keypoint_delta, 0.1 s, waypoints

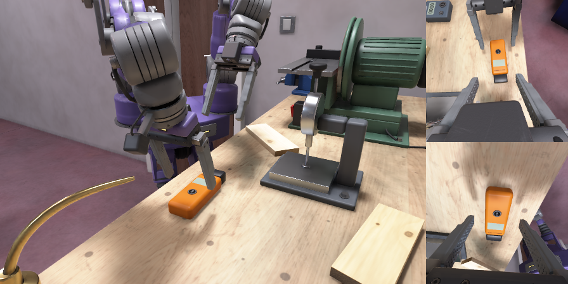R -49 262 453, 16 94 30, -88 0 47, 80. L 17 175 561, -27 82 -50, -88 0 48, 66. Camera 328, -1 39 92, 100 2 0

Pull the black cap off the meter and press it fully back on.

R505522508499500498499500499 L500499502501500497502501499
